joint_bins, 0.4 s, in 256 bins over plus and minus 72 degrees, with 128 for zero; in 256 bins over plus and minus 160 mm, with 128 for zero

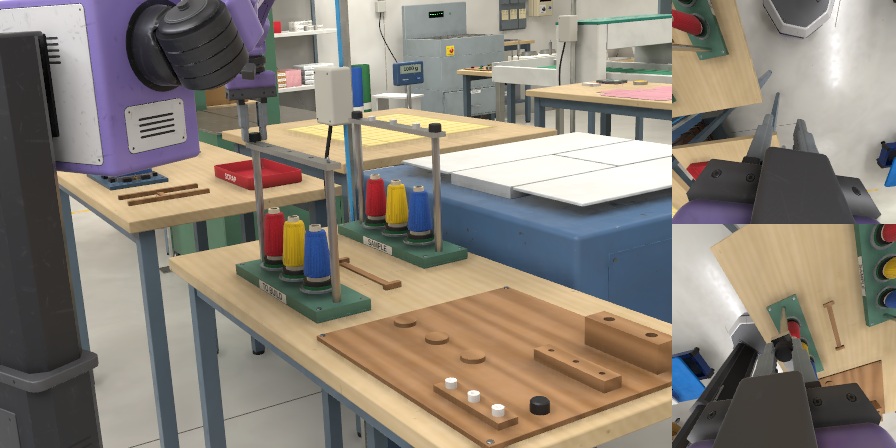R joints 119 -14 46 63 -14 -78 23, 524 85 281, 0 0 -100, 79 -62 0, 25. L joints 122 89 74 131 -34 -127 -47, 359 330 361, 0 0 -100, -70 72 0, 32. Torso joints 839. Base. Camera -784 -1088 534, 77 58 -25, 59 -81 -6

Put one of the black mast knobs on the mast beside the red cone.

130 125 124 128 134 130 209 0 128 128 128 128 128 128 128 86 128 128 128 128
